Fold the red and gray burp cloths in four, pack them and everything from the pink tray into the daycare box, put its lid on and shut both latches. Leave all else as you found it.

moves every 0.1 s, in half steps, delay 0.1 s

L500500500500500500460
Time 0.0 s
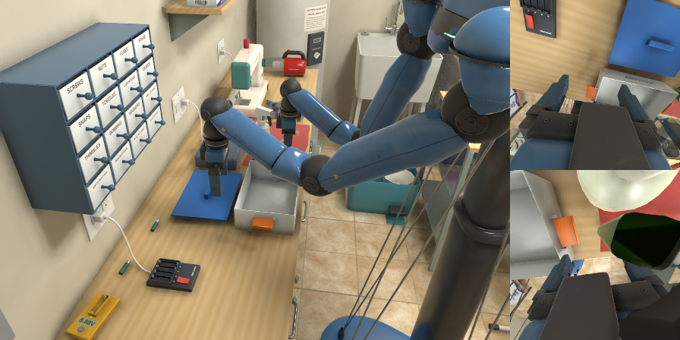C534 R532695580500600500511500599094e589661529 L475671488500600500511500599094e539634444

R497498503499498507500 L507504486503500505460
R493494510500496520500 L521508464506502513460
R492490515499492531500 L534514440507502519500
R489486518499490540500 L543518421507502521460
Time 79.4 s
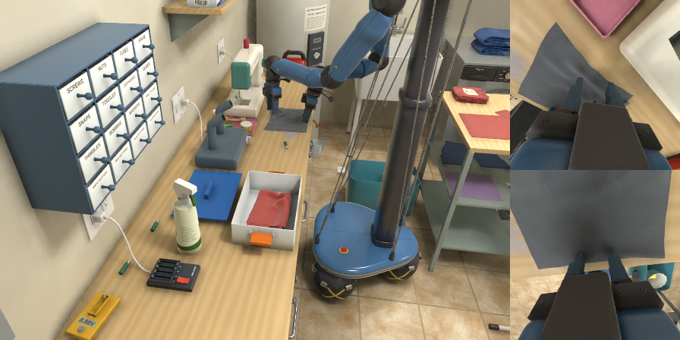C534 R561720688479598502513501599044e646657719 L521711693500600500460500592045e579647638

L488492503500566500500
L492494502500546500500
L495498503500524500500
L498500501500508500500
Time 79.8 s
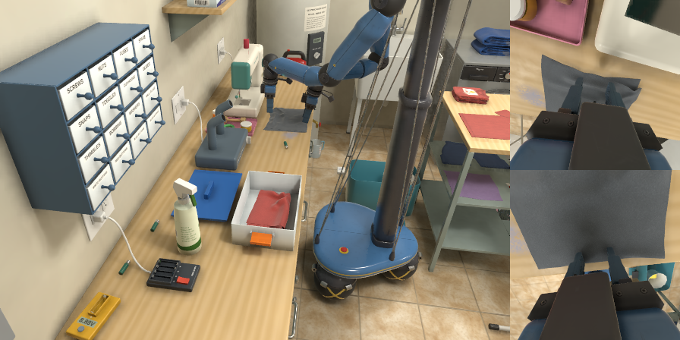C534 R561720688479598502513501599044e646657719 L518709694500600500511500599045e577645639

hold
L500498500
hold
hold
L506524499
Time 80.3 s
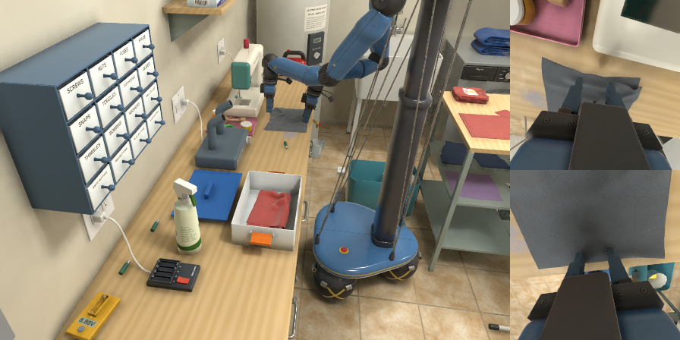C534 R561720688479598502513501599044e646657719 L518709694500600500512500599045e576645639

L511546499
L511548499
L504538500
L502528499
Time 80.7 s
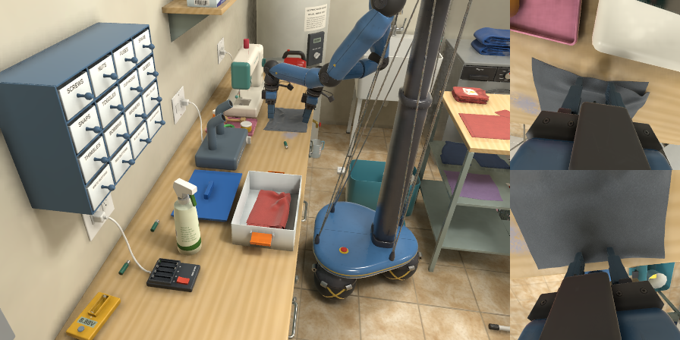C534 R561720688479598502513501599044e646657719 L520717694500600500512500599045e577645639

L500516500
L500508500
hold
hold
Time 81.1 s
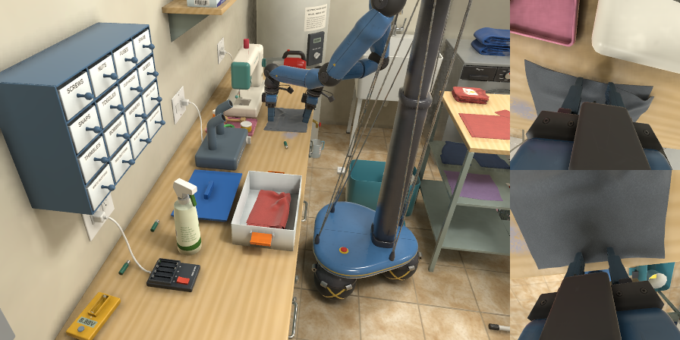C534 R561720688479598502513501599044e646657719 L520720694500600500512500599045e576645640

R501504502500498500490 L500504500500500500490
R501504502502498499490 L503504501500500500490
R501506502502500499490 L503504501500500500490
L500504500500500500490
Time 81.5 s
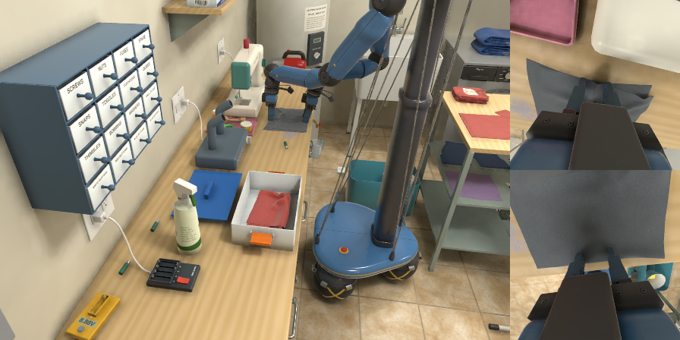C534 R561720688479598503512500599037e646657719 L520720694500600500512500599035e577645640

R501504502500500500490 L500504500500500500490
R501504502500500500490 L500504500500500500490
R498504501499500498490
R498504501499500498490
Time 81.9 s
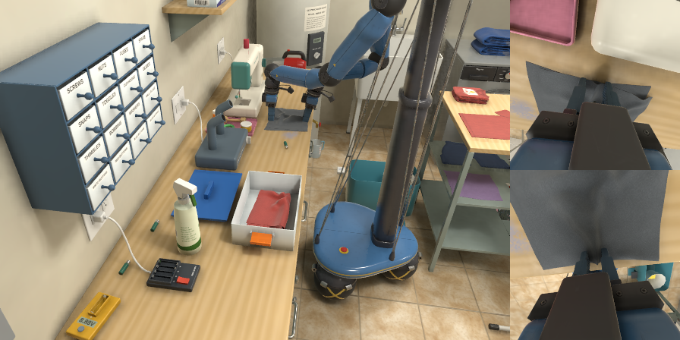C534 R561720689479598503512500599018e646657719 L520720694500600500512500599027e577645640

R500504500500500500493 L501504497500500500490
R500504500500500500493 L501504497500500500490
R500504500500500500495 L502504499499500498490
hold
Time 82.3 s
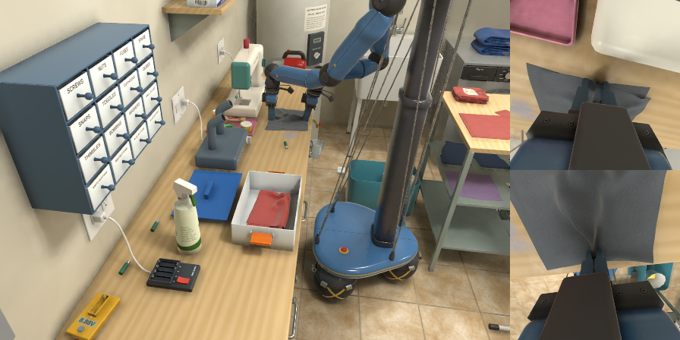C534 R561720689479598502512500599004e646657719 L520720694500600500512500599025e577645639

hold
L500504500500500500492
L500504500500500500492
hold
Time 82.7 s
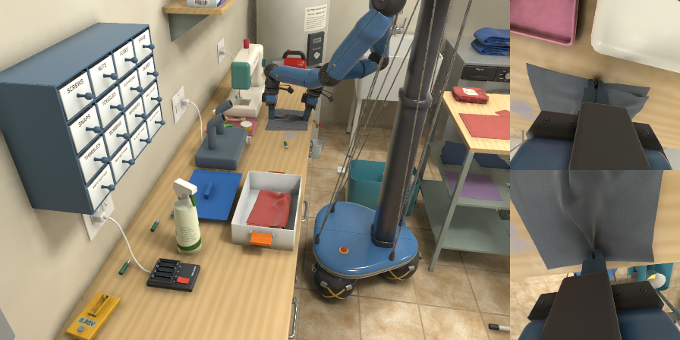C534 R561720688479598502512500599003e646657719 L520720694500600500512500599005e577645640

L499504498500500500495
hold
hold
R500500500
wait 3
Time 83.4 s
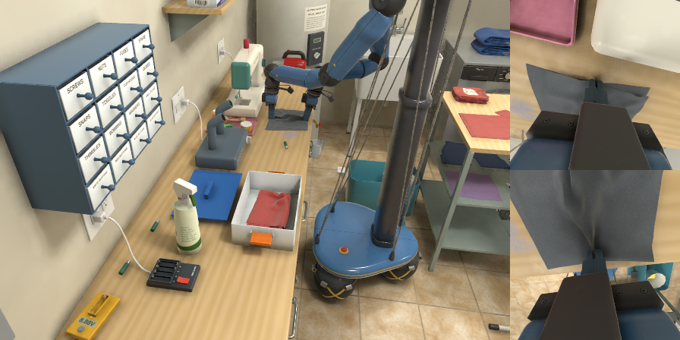C534 R561720688479598502512500599003e646657719 L520720694500600500512500599003e577645640

R498500501500500500540
hold
hold
hold
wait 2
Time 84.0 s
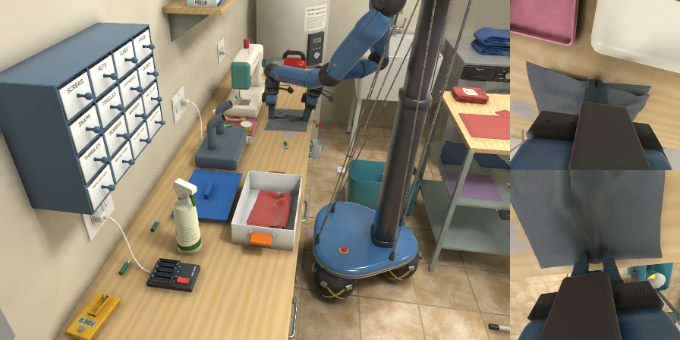C534 R561720689479598502512500599028e646657719 L520720694500600500512500599003e577645640

hold
R500494500 L501502497
R504486500 L501500497
R511476499 L503496497
